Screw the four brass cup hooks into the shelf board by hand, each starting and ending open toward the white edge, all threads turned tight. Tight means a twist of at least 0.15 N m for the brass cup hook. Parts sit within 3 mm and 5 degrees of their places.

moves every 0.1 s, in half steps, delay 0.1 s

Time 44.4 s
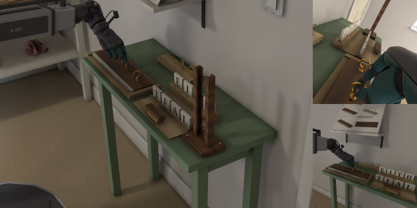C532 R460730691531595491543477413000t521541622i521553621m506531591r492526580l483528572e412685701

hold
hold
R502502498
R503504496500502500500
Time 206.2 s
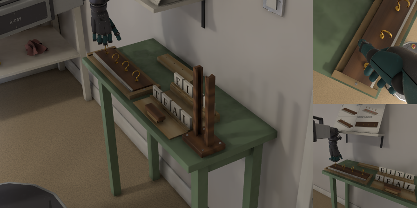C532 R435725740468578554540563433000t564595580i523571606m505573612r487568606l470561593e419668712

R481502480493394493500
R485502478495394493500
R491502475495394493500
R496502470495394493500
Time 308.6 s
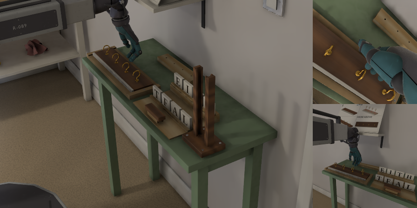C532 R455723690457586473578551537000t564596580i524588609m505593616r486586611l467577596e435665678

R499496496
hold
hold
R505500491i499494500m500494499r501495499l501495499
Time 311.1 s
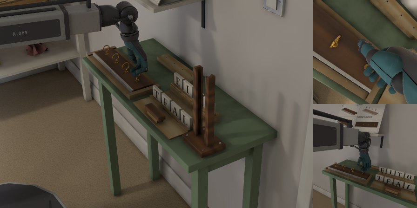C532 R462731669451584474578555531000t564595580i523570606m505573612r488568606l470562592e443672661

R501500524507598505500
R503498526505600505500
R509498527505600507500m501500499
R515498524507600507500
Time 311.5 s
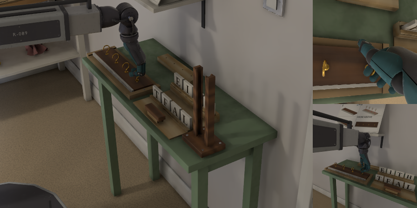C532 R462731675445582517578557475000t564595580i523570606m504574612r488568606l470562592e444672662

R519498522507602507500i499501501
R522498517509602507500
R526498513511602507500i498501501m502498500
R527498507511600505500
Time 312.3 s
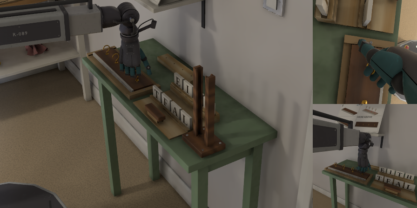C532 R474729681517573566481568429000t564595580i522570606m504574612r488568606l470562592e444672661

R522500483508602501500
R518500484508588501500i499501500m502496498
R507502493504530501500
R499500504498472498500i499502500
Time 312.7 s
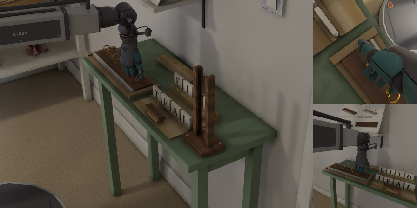C532 R479729678554571545442571459000t564595580i522570606m505573612r488568606l470562592e442672661

R499490506498466498500
R500476502500484500500
R502472500500496500500i499500500
R500474500500492498500i500499500m499502501
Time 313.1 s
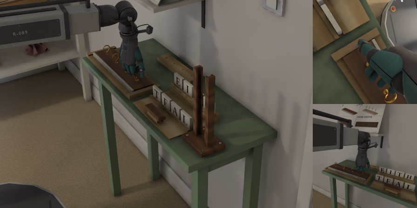C532 R478726679545571554451570448000t564595580i522572606m507570611r488568606l470562592e443669661

R493484505498456498500i501499500
R485496510494416499500
R481502510492398499500m499501501
R477502507492394501500
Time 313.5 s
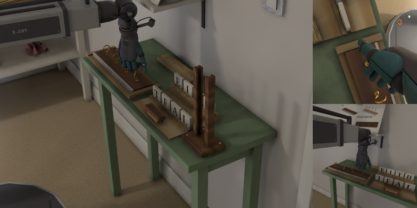C532 R475723681521573566478569431000t564595580i522571606m506572611r488568606l470562592e444667661

R474502501490394499500
R475502497490394497500
R477502493489394495500
R478504487491394493500
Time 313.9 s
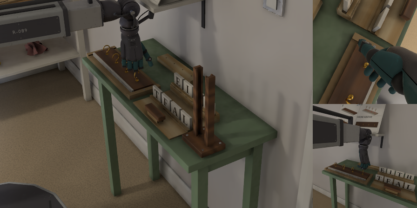C532 R468724681470577556536563431000t564595580i522571606m505573612r488568606l470562592e445667663

R479504480493394493500
R483502478495394493500
R489502475495396495500
R494502472495394495500
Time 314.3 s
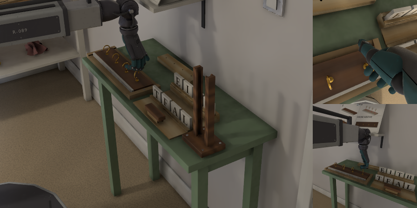C532 R462725676445582516578557476000t564595580i522571606m505573612r488568606l470562592e444667662

R500502472495394495500
R504500471493394495500
R511500472491394495500
R515500476491402495500
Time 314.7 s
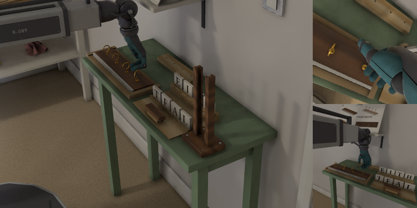C532 R463725667458583464571555545000t564595580i522571606m505573612r488568606l470562592e443667661

R510500485494440497500
R505500493498478500500
hold
hold
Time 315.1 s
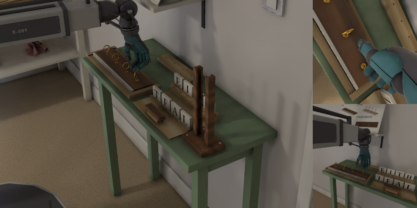C532 R465725665471583452556555561000t564595580i522571606m505573612r488568606l470562592e444667661

R500514500
R500526500
R502530498
R500526500502508500500
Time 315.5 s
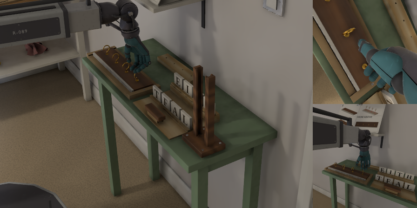C532 R465729665470583452557556561000t564595580i522571606m505573612r488568606l470562592e444671661

R495516509504542501500
R490506517506580503500
R491502521509598505500m500501500
R493500525509602505500
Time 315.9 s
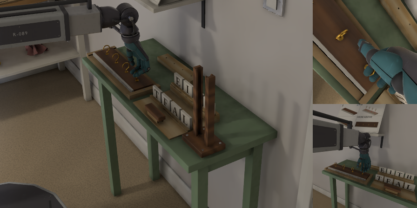C532 R463731668454584471576555536000t564595580i523570606m504572612r488568606l470562592e444672661

R497500527507602505500
R504500528505604507500
R509500527505604507500i499501500m502500500
R515500524505602507500
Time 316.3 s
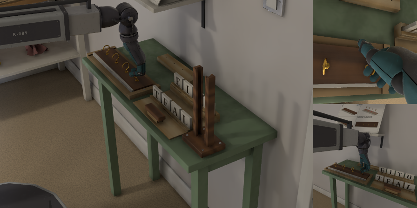C532 R462731675445582516578557476000t564595580i523570606m503573612r488568606l470562592e444672662

R519500520507602509500i498502501
R522500517509602509500
R526500513511602507500m502499499
R527500509511602505500m503499499
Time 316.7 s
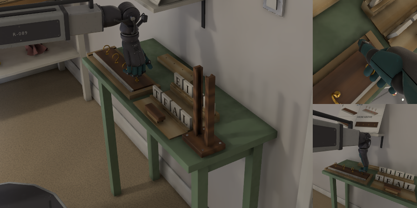C532 R468730681474577558532564430000t564595580i522570606m504574612r488568606l470562592e445672662

R527500503510604503500
R528500498510604503500
R527500493510602501500m502498499
R525500489510602501500i499502501
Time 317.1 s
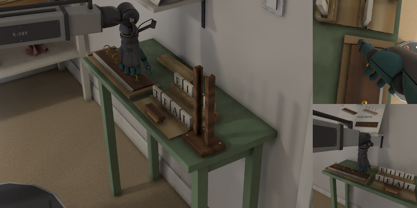C532 R474730682516573566482568429000t564595580i522570606m505574612r488568606l470562592e444672661

R522500483510604501500
R518502482508592503500m501497499
R509504493502532502500
R501502506498472498500
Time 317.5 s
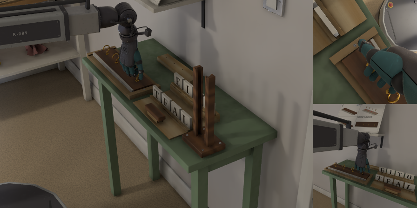C532 R479729678554571545442570459000t564595580i522570606m506571610r488568606l470562592e443672661

R499490506498464498500m501501501
R500478502500484498500m500502501
R500472500m500502501
R500474500500492500500i501499499m499502501
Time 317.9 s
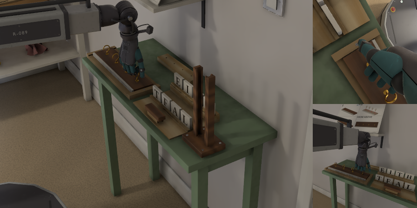C532 R478726679546571553451570448000t564595580i521572607m506572611r488568606l470562592e443669661

R493484505498456500500
R485496510496416499500
R479502511494398499500i500499500
R477502507492394499500
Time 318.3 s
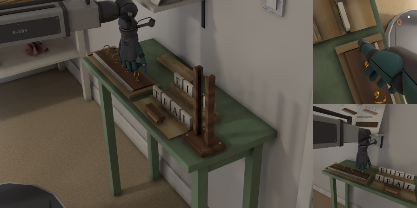C532 R475723681521572566477569431000t564595580i522571606m505573612r488568606l470562592e444667661

R476502503490394499500
R475504497490394497500
R477504491489394495500
R478502487491394493500
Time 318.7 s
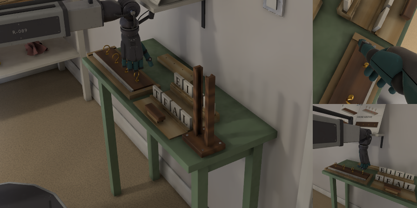C532 R468724681471577556536563431000t564595580i522570606m505573612r488568606l470562592e445667662

R480502482493394493500
R483502478495394493500
R489502475495394493500
R494502470495394495500
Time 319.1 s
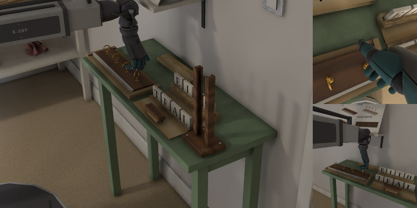C532 R462725676445582516578557476000t564595580i522570606m505573612r488568606l470562592e444667662

R500502472493394495500
R504502471493394495500
R511500474491394495500
R515500476491402495500
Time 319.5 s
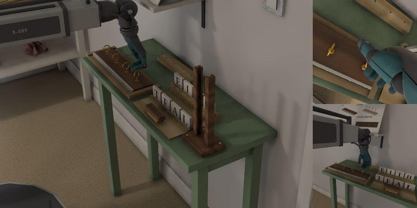C532 R463725667458584465571554544000t564595580i522570606m505573612r488568606l470562592e443667661

R510500485494438499500
R503500494498478500500
hold
hold
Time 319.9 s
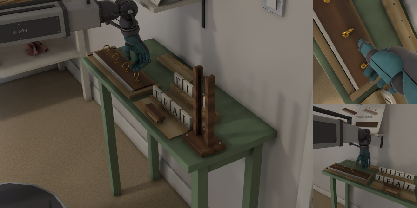C532 R465725665471583452557555561000t564595580i522570606m505573612r488568606l470562592e443667661

R502514500
R502526498
R502530498
R500526500502506500500
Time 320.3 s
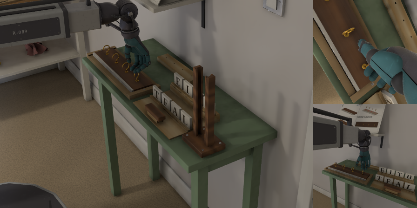C532 R465729665470583452557555561000t564595580i522570606m505573612r488568606l470562592e444671661

R495516509504542501500
R490506517507580505500
R491502521509598505500
R493500525509602505500i500501500
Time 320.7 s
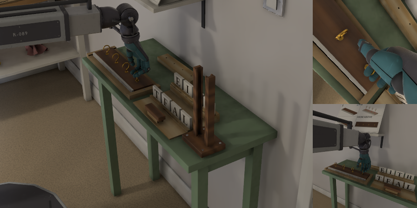C532 R463732668453583471575555536000t564595580i523569606m504573612r488568606l470562592e444672661

R497500527507602505500
R504500528505602505500
R509498527505602507500i499502500m501499500
R513498525507602509500
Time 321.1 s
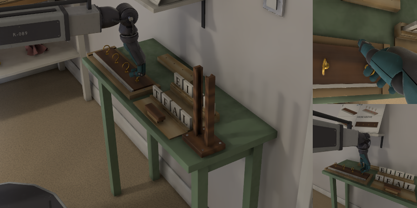C532 R462731675445582516579557476000t564595580i523570606m504574612r488568606l470562592e444672662

R519498522507602507500
R522498517507602507500i499502501
R526498513511602507500m502498499
R529498506511602505500
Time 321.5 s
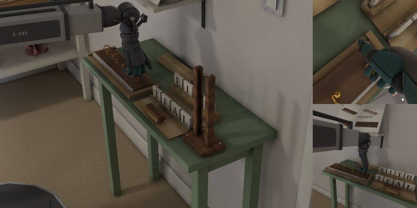C532 R467730681469578554538563432000t564595580i523570606m504574612r488568606l470562592e445672662

R529500502510602503500
R528500498510602501500
R527500493510602499500m502497499
R525500489508602501500
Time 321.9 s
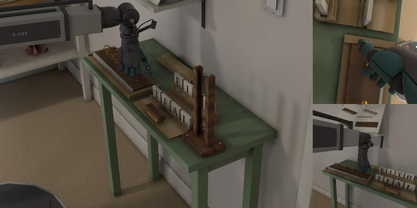C532 R474730682516573566482568429000t564595580i523570606m504574612r488568606l470562592e444672661

R522500483508602503500
R520500481508590503500m502497499
R509502493504532499500i499503501
R499500504498472496500m502496499
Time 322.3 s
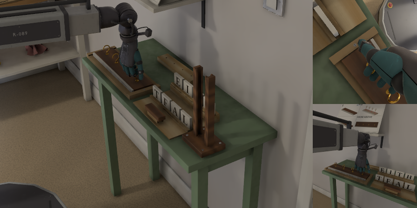C532 R479729678554571545442570459000t564595580i523570606m505574612r488568606l470562592e443672661

R499490506498464498500
R502478502i499502501
R502472498
R500474500500492498500i500499499m500501500
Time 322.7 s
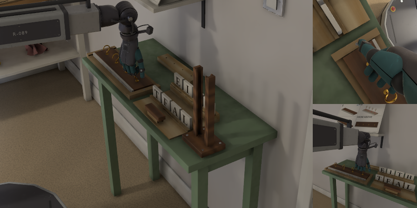C532 R478726679546571553451570449000t564595580i522573607m506570611r488568606l470562592e443669661

R493484505498456498500i501498499m499503501
R483496512494416499500
R479502511492398499500m499502501
R477502507492394499500m499501500
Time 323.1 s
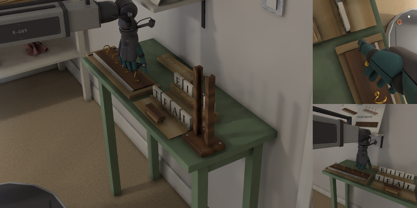C532 R475724681521573565477569431000t564595580i523571606m506572612r488568606l470562592e444667661

R476502501492394499500
R475502497490394497500
R477504491489394495500
R478504487491394495500
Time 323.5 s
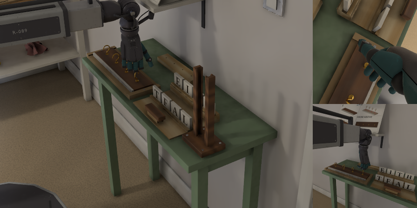C532 R468724681471578556536563431000t564595580i523571606m505573612r488568606l470562592e445667662

R482502482493394493500
R483502478495394493500
R489502475495394493500
R494502470495394493500
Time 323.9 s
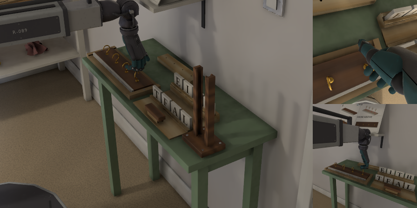C532 R462725676445582516578558476000t564595580i523571606m505573612r488568606l470562592e444667662

R500502472493394495500
R504502471491394495500
R511500474491394495500
R513500476492402497500
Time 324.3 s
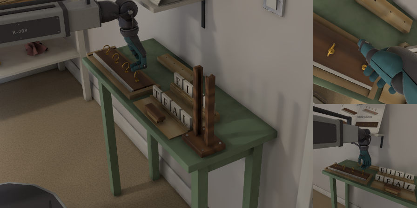C532 R463726668455584469575554538000t564595580i523571606m505573612r488568606l470562592e443667662

R510500485496438499500
hold
hold
R502500500500500500500
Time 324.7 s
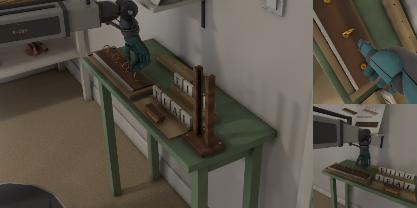C532 R465725665471583452557555561000t564595580i523571606m505573612r488568606l470562592e443667661

hold
R500502498
R500512498
R502524500
R502528500
R500526500500508500500
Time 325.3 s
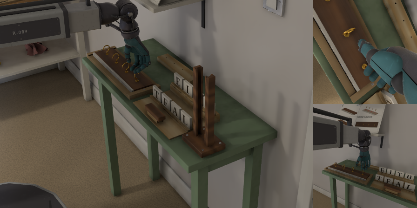C532 R465729665471583452557555561000t564595580i523571606m505573612r488568606l470562592e444671661

R495516507504542501500
R488508518507580505500
R489502524509598505500
R493502525509602505500m501501501
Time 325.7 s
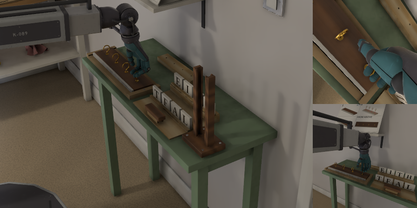C532 R463732668453584471576555536000t564595580i523570606m504572611r488568606l470562592e443672661

R497502527507604505500
R504502528505602507500i499501501
R509500527505602507500m502501501
R513500525507602509500i498502501
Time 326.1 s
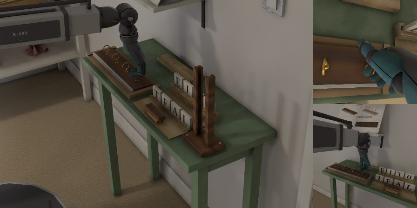C532 R462731675445582515579557476000t564595580i523570606m504572611r488568606l470562592e444672662

R519500522507602509500
R523500519507604509500m502501501
R526500513511604507500m503501501
R527500509511602505500
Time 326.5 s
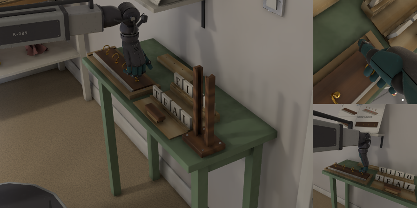C532 R467730681469578554538562432000t564595580i523570606m504573612r488568606l470562592e445672662

R527500503510602503500
R528502498512602500500m502500500
R527502493510602501500
R527502489510604501500
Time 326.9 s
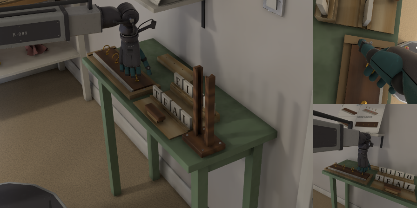C532 R474730681516573566482568429000t564595580i522570606m505573612r488568606l470562592e444672661

R524502485510604503500i499502500
R520502483508592503500
R509504495502530500500m502500499
R499502506498472498500i499503501
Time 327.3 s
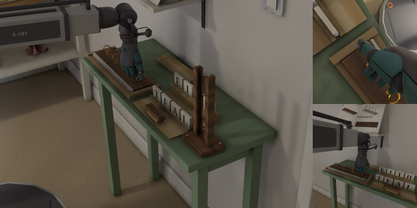C532 R479730678554571545442570459000t564595580i522570605m505574612r488568606l470562592e443673661

R499490506500466498500m501499499
R502478502
R502472500500496498500i500500501
R500474500500492500500i501499500m499499500
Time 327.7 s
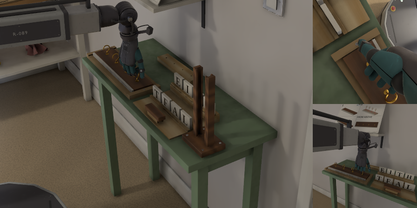C532 R478727679546571553451570449000t564595580i521573606m506573611r488568606l470562592e443669661

R493484505498456498500i501498500m499500500
R485496510494416499500
R479502511492398499500
R477502507492394499500
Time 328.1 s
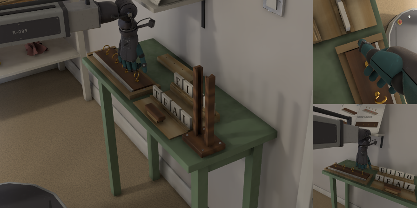C532 R475724681521573565477569431000t564595580i522571606m505573611r488568606l470562592e444668661

R476502501490394499500
R475502497490394497500
R475504491492394497500
R478504487491394495500
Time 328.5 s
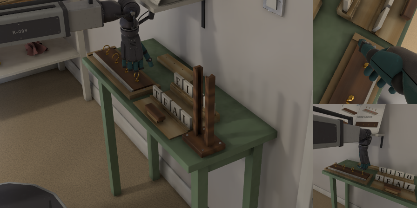C532 R468725681471577556536563431000t564595580i522571606m505573611r488568606l470562592e445668662

R482502482493394493500
R483502478495394493500
R489502473495394493500
R494502472495394493500
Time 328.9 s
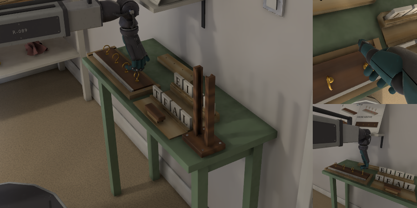C532 R462725676445582516578558476000t564595580i522571606m505573611r488568606l470562592e444668662

R500502472495394495500
R504502471493394495500
R511500472491394495500
R513500476491400495500
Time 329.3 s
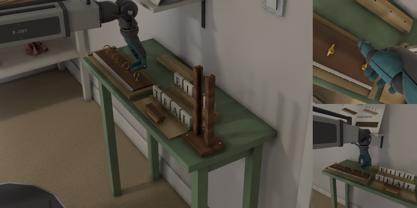C532 R463726668454584470575554538000t564595580i522571606m505573611r488568606l470562592e443668661

R510500487494438497500
R505500495498478500500
R502500498
hold
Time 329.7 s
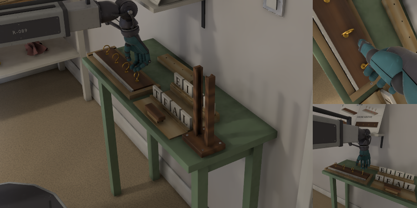C532 R465726665471583452556555561000t564595580i522571606m505573611r488568606l470562592e444668661

R502502498
R502512500
R502524500
R500530498
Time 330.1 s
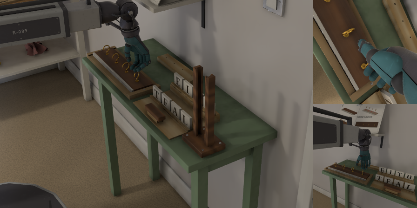C532 R465727665470583452556555561000t564595580i522571606m505573611r488568606l470562592e444670661

R500526500500508500500
R495516509504542501500
R490508517508580503500
R489502522509598505500m500501501
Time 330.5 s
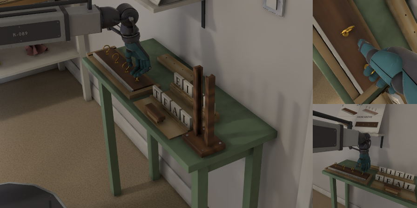C532 R464732667460583461568555549000t564595580i522571606m505572611r488568606l470562592e444673661

R493500525509602505500m500501501
R497500527507602505500i499501500
R502500528505602507500m501501501
R509500527505602507500
